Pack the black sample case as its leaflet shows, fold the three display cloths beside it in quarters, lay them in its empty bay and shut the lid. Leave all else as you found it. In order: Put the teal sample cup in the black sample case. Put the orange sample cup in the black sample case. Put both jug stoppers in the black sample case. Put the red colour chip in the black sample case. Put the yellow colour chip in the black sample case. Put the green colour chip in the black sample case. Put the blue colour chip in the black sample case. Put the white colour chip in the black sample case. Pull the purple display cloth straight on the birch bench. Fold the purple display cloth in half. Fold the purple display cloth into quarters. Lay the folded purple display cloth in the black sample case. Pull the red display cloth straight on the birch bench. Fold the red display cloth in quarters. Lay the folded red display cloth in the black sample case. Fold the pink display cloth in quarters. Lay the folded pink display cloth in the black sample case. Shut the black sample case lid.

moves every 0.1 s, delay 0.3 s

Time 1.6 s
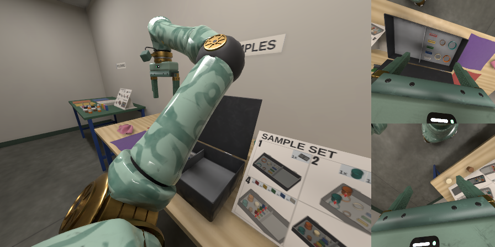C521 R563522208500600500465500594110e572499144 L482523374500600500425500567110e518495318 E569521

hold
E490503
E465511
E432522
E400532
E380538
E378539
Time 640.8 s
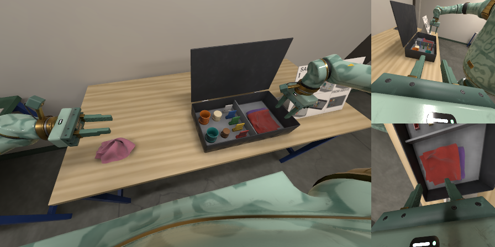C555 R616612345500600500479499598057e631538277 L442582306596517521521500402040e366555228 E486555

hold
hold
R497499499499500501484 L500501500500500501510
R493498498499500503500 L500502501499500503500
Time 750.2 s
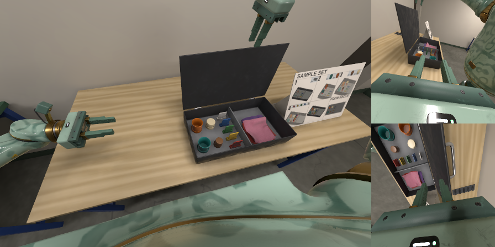C555 R562552378498600509479491597031e594512311 L442586308597511521521499402040e369563228 E486555

R490503516
R493502513
R496501509500500500500
R498500505
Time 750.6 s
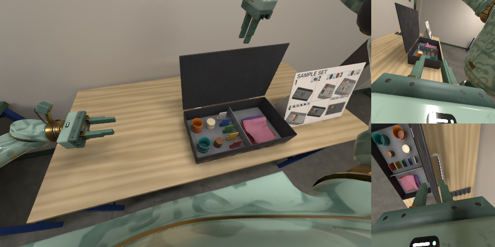C555 R557554387498600509479491597031e582513317 L442586308597511521521499402040e369563228 E486555

R499500502
hold
hold
hold
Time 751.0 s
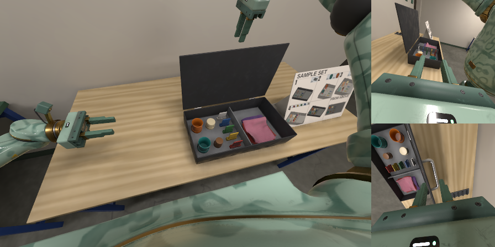C555 R555554391498600508480491598031e576513318 L442586308597511521521499402040e369563228 E486555

B504500500
B510500500
B513500500
B514500500
B511500500
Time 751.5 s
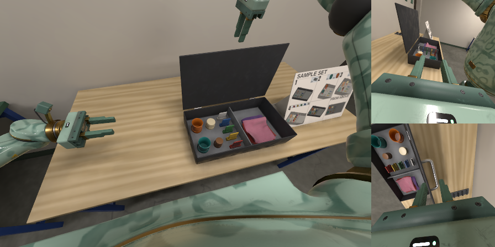C555 R555554391498600509479491597031e576514320 L442585308597511521521500402040e368563230 E486555

hold
hold
R501498497500500500489
R500501499
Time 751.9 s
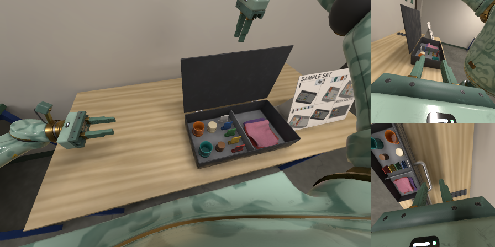C555 R555554391498600508479491597031e577513318 L442586308597511521521499402040e369563228 E486555

R500503500499500500500
R500505498497500499500
R500506496496500499500
R499508495496500499500
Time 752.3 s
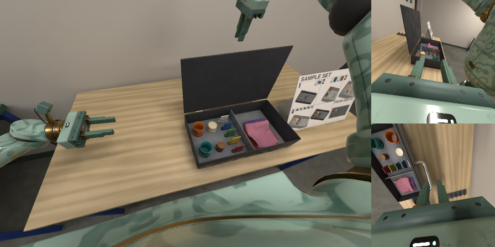C555 R555555391498600508479492597020e576514319 L442586308597511521521499402040e369563228 E486555

R500509495496500499500
R500509495495500499500
R500508496496500499500
R499505497497500499500
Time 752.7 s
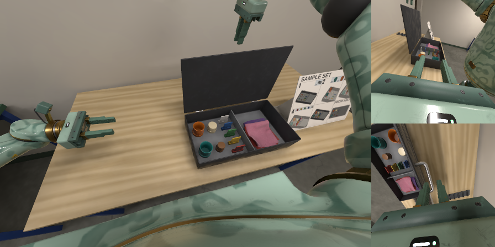C555 R555558390499600503479497598020e574515320 L442586308597511521521499402040e369563228 E486555

R500503498
hold
hold
R500500499
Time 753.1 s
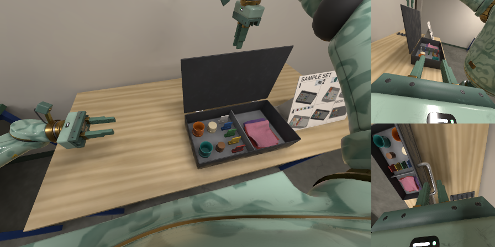C555 R554561388501600497479503598020e571517320 L442586308597511521521499402040e369563228 E486555

hold
hold
hold
R500502500
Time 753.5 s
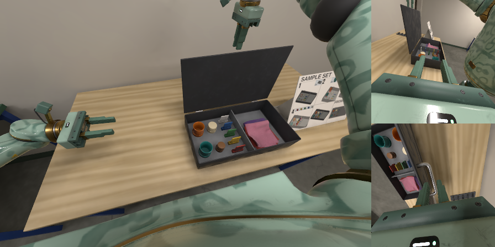C555 R554561388501600497479503598020e572517320 L442586308597511521521499402040e369563228 E486555

R500504500
R500505499
R501505499
R501505499
R500505499
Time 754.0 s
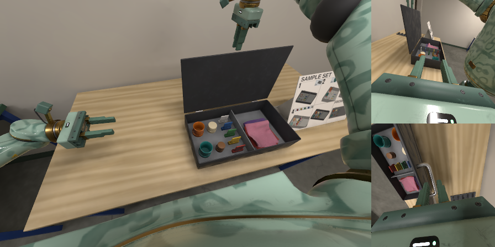C555 R554562388501600497479503598020e572517320 L442586308597511521521499402040e369563228 E486555

R500505499499499500500
R500505500
R500506500500500500500
R500506499
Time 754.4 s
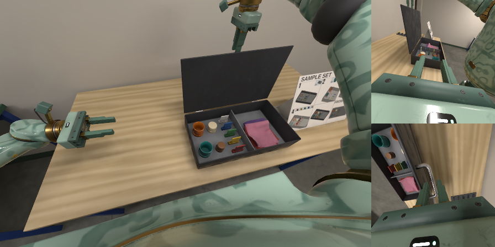C555 R554565388501600497479503598020e573519321 L442586308597511521521499402040e369563228 E486555

R501505499
R500505500
R500505500
R500505499
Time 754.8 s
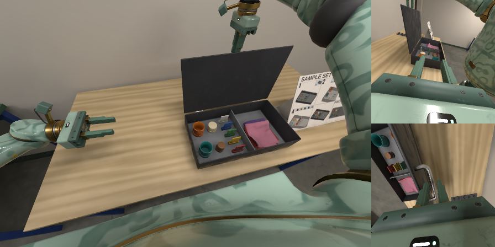C555 R554568388501600496479504598020e574520321 L442586308597511521521499402040e369563228 E486555

R500505499
R500505499
R501505500
R501506500
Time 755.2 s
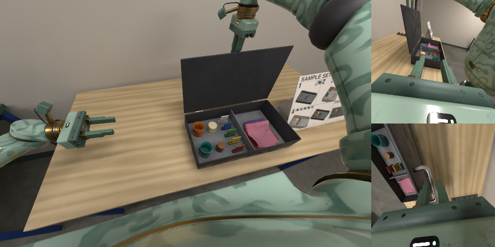C555 R554570388501600496479504598020e575521321 L442586308597511521521499402040e369563228 E486555

R501505499
R500502499
hold
hold
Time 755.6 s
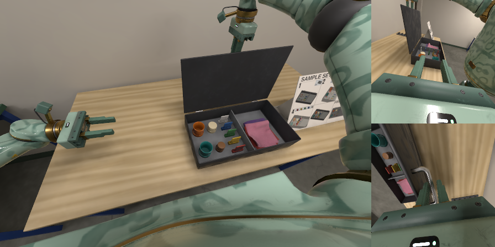C555 R555573388501600496479504598020e575522321 L442586308597511521521499402040e369563228 E486555

hold
R500499500500500500493
hold
R500499500500500500495
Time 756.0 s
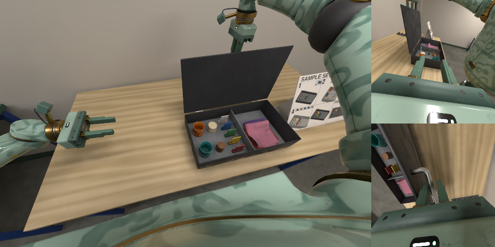C555 R554573388501600496479504598020e575522321 L442586308597511521521499402040e369563228 E486555

hold
R500500502500500500497
hold
R500500502501500500497
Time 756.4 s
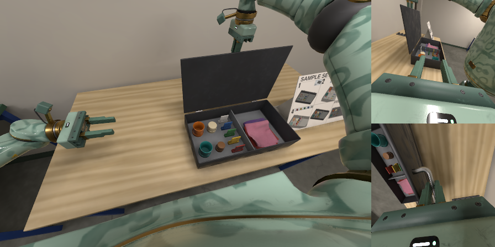C555 R554573388501600496479504598010e575522321 L442586308597511521521500402040e369563229 E486555

R500500502501500500497
R500500502500500500497
R500500502500500500497
hold
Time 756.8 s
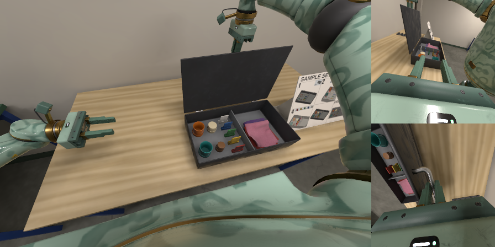C555 R554573388501600496479504598010e575522321 L442586308597511521521500402040e369563229 E486555

hold
R500500502501500500497
R500500502501500500497
hold
hold
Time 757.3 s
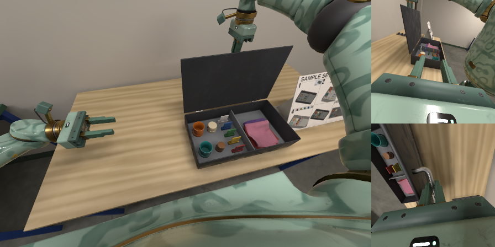C555 R555573388501600496479505598010e575522321 L442586308597511521521500402040e369563229 E486555

R501499498501500500497
R502497494501500500497
R503496488
R503495484
R504495482
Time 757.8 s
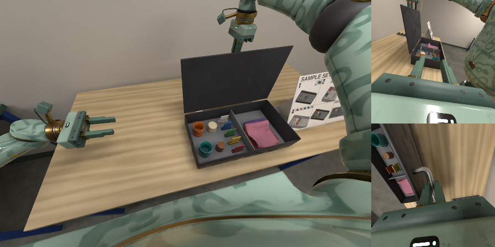C555 R555573387501600497479504598010e579521320 L442586308597510521521499402040e369563228 E486555

R504495481
R504496481
R504496480
R504497480499500501497
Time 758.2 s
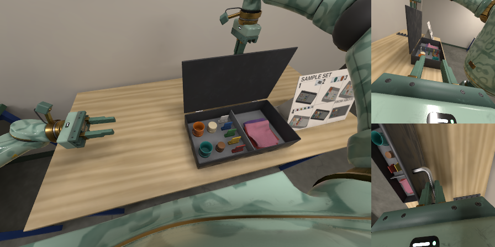C555 R556571381501600497479503598010e588519317 L442586308597510521521499402040e369563228 E486555

R504497481499500501497
R504498481499500500497
R504499480
R504499480499500500497
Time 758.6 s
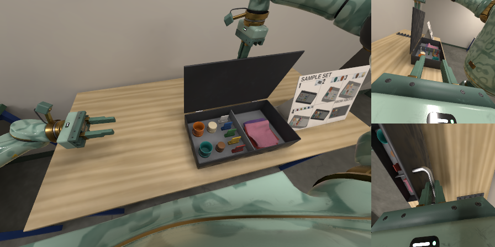C555 R558570372500600497479503598010e596519312 L442586308597511521521499402040e369563228 E486555

R504500480
R503500481499500500497
R503501481
R503502480
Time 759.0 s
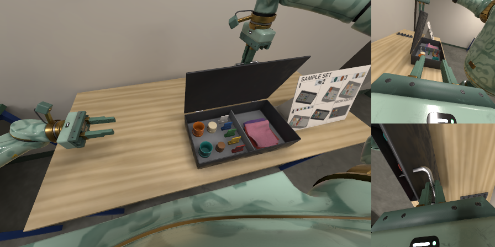C555 R560569364501600497479503598010e603519308 L442586308597511521521499402040e369563228 E486555

R503502480
R503503481
R503503481499500501497
R503503482
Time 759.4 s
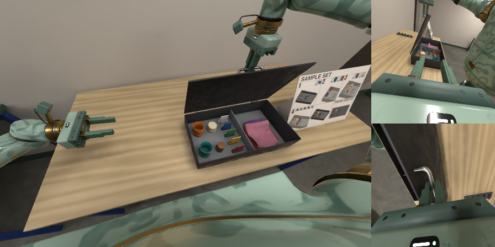C555 R562570356501600497479503598010e609520304 L442586308597511521521499402040e369563228 E486555

R502503484
R501502488
R500501491
hold
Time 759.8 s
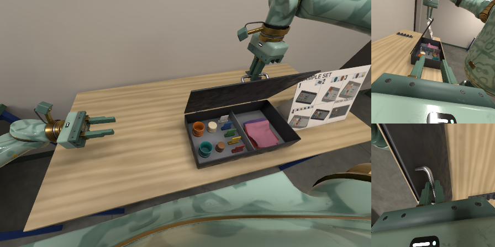C555 R563572349500600497479503598010e614522299 L442586308597511521521499402040e369563228 E486555

R499499498
hold
hold
R501499497
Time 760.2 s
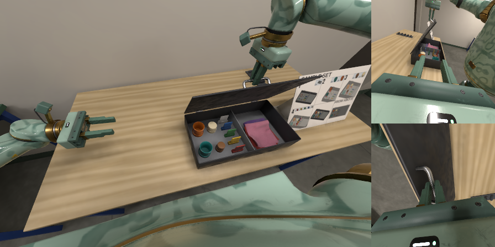C555 R564573346501600496479504598010e616523298 L442586308597511521521499402040e369563228 E486555

R503501494
R504502490
R504504487
R505505485
R505506483
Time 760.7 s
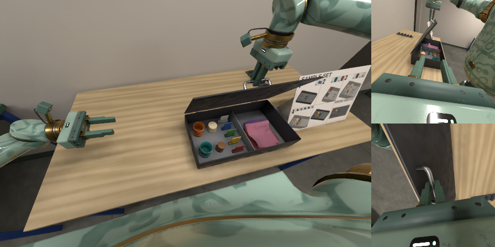C555 R565574344500600496479504598010e618524296 L442586308597510521521499402040e369563228 E486555

R505507483
R505508483
R505508483
R505508484
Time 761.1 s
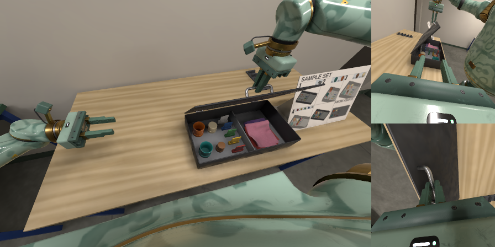C555 R566577338500600497479503598010e622526292 L442586308597510521521499402040e369563228 E486555

R505509484
R505509484
R505510484
R505510485
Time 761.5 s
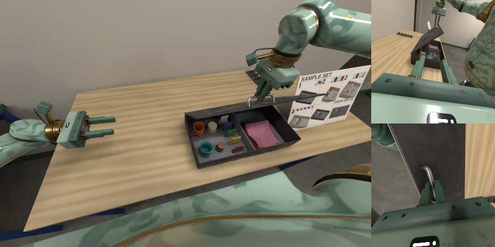C555 R568582331500600497479503598010e625529288 L442586308597511521521499402040e369563228 E486555

R505510485
R505511485
R505512485
R505512485
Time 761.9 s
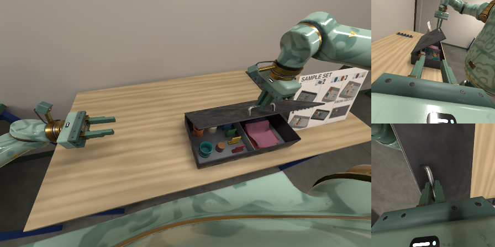C555 R569587325500600497479503598010e628532284 L442586308597511521521499402040e369563228 E486555

R505512486
R505512486
R505512486
R505513486
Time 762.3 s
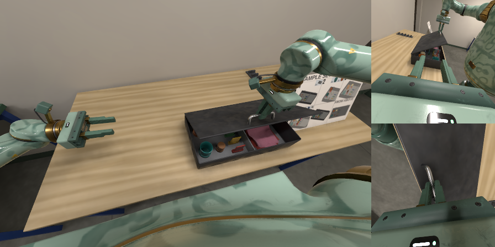C555 R570593319500600497478503598010e630535280 L442586308597511521521499402040e369563228 E486555

R505512487
R505511488
R504508490
R503506492
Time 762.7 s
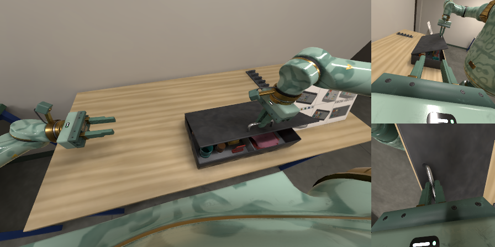C555 R572599315500600497478503598010e632537276 L442586308597511521521499402040e369563228 E486555

hold
R502499495
hold
hold
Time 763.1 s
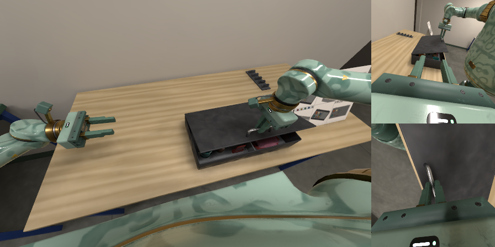C555 R572603313500600497478503598010e632538275 L442586308597511521521499402040e369563228 E486555

R502500496
R502503495
R502506495
R502509495
R502511494
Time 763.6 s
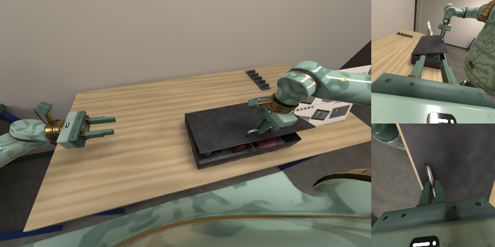C555 R572604313500600497478503598010e632538275 L442586308597511521521499402040e369563228 E486555

R502513493
R502514493
R502514493
R502514493
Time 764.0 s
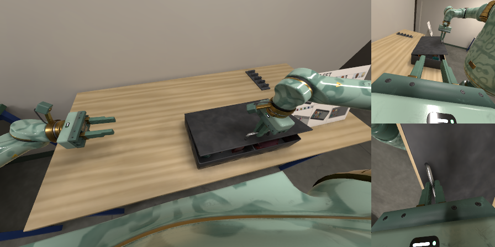C555 R572609311500600497478503598010e632539275 L442586308597511521521499402040e369563228 E486555

R502514494
R502512494
R501511495
R501509495
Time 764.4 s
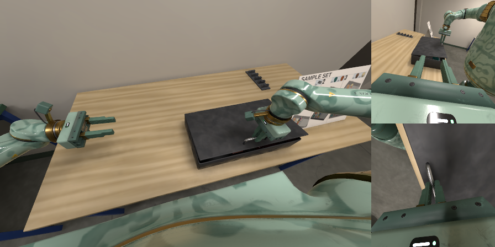C555 R573615309500600497478503598010e632540275 L442586308597511521521499402040e369563228 E486555

R501506496
R501503496
hold
hold
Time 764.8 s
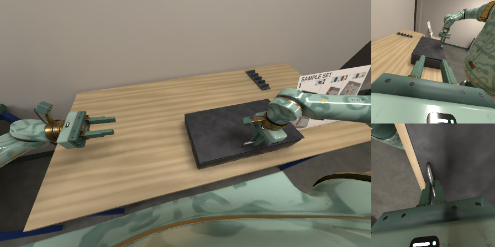C555 R573620308500600497478503598010e632541275 L442586308597511521521499402040e369563228 E486555

hold
R501501497
R501503497
R501504497
R501504497
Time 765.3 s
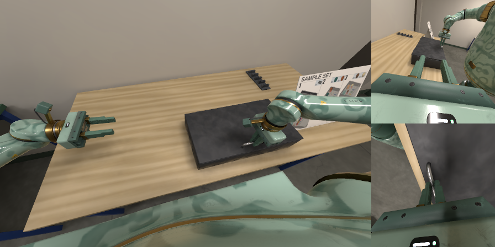C555 R573621308500600497478503598010e632541276 L442586308597511521521499402040e369563228 E486555

R500500499500500500500
R501500498
hold
hold
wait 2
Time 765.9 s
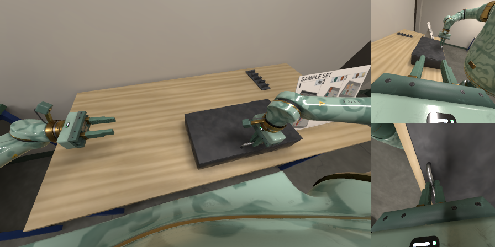C555 R573621308500600498478502598010e632541276 L442586308597511521521499402040e369563228 E486555

R500500499500500500500
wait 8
R500500500500500500540
hold
hold
R500499500
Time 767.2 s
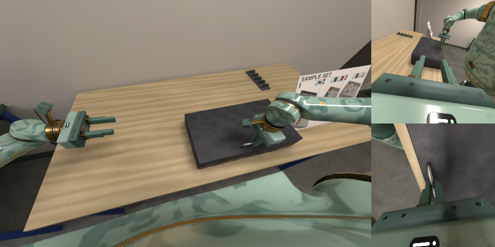C555 R573621308500600498478502598011e632541276 L442586308597511521521499402040e369563228 E486555

hold
hold
hold
R501498499499500500540
R501494498498501499540
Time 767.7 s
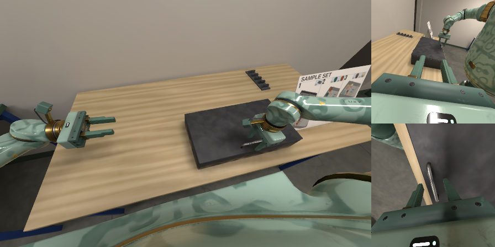C555 R573621308500600498478502598050e632541276 L442586308597511521521499402040e369563228 E486555

R501489498499501499540
R500485500500500500522
R502479502
R504474504
R506469506
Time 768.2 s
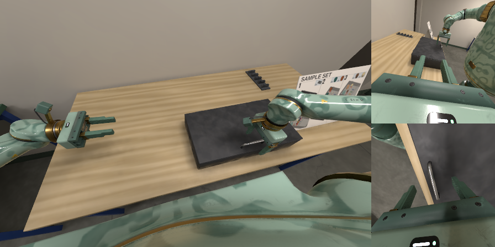C555 R573618307501600496479504598107e632540275 L442586308597511521521499402040e369563228 E486555

R508466508
R510464510
R512463513
R512465514
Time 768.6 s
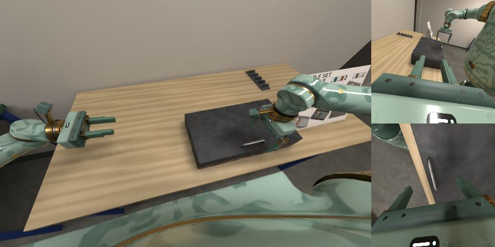C555 R575606310500600497479503598110e634539270 L442586308597510521521499402040e369563228 E486555

R511468512
R510474510
R508480508
R506486506
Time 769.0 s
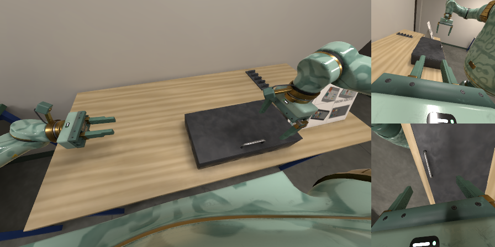C555 R580591315500600497478503598110e634538269 L442586308597510521521499402040e369563228 E486555

R504491504
hold
R500499500
hold
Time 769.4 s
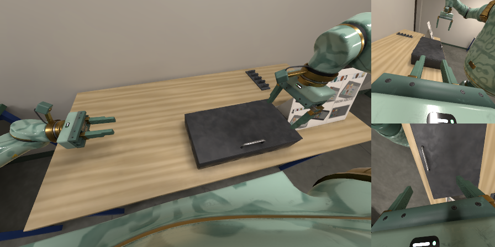C555 R583583318500600496478504598110e634537270 L442586308597511521521499402040e369563228 E486555

hold
hold
hold
hold
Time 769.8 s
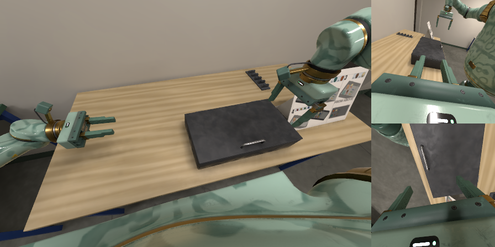C555 R584582318501600496478504598110e634537270 L442586308597511521521499402040e369563228 E486555

hold
hold
hold
hold
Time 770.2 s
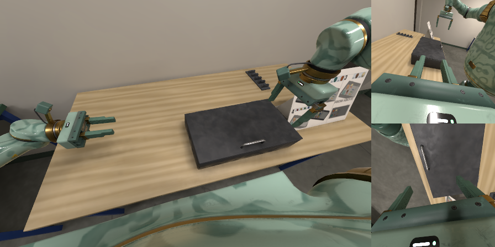C555 R584582318501600496478504598110e634537270 L442586308597511521521499402040e369563228 E486555

hold
hold
hold
hold
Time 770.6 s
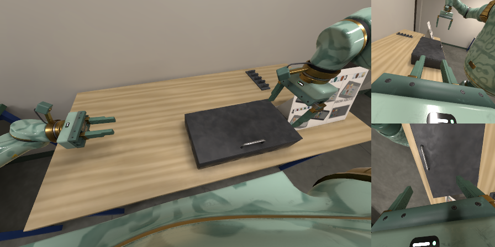C555 R584582318501600496478504598110e634537270 L442586308597511521521499402040e369563228 E486555

done
